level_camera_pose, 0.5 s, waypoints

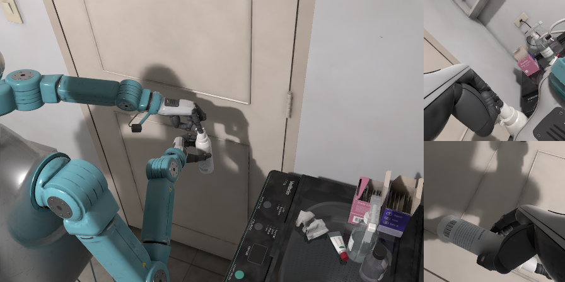R -75 955 906, 78 46 42, -47 0 88, 39, tips 18 20 124, 22 74 126, 5 73 125. L -82 869 901, 46 89 -1, -89 46 0, 0, tips 21 -44 80, 17 -50 125, 6 -43 75. Camera 1090, -4 71 70, 100 5 0
R481739476578546542453500588039t500500500i500500500m500500500 L479717475546589499411546500000t500500500i500500500m500500500

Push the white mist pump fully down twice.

R481739476578546542453500588024t500541484i498472491m500484495 L481714476546589500411546500000i500503499
